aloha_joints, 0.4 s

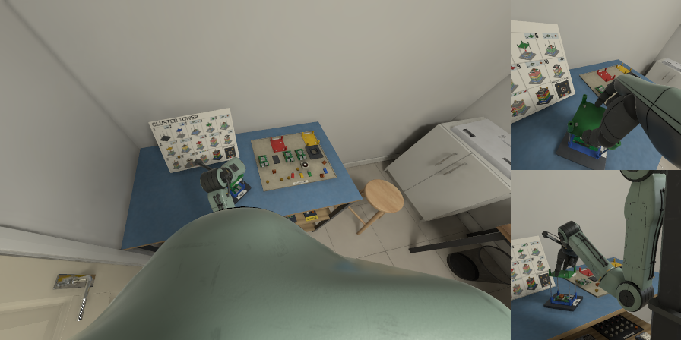R joints -12 -3 129 -26 -92 66, 539 22 169, 30 21 -93, 56 -83 -1, 40, tips 20 16 149, 20 96 150, 8 54 76, -14 51 67. Torso joints 755. Base. Camera 97 -14 870, 52 -11 -85, -20 -98 0
[-0.211, -0.060, 2.248, -0.460, -1.601, 1.158, 0.35, 0.020, 0.016, 0.149, 0.020, 0.096, 0.150, 0.008, 0.054, 0.076, -0.014, 0.051, 0.067, 0.755, 0.000, 0.000, 0.000]

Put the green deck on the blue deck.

[-0.216, -0.085, 2.212, -0.469, -1.543, 1.191, 0.22, 0.020, 0.032, 0.147, 0.021, 0.080, 0.148, 0.008, 0.053, 0.076, -0.013, 0.051, 0.068, 0.755, 0.000, 0.000, 0.000]
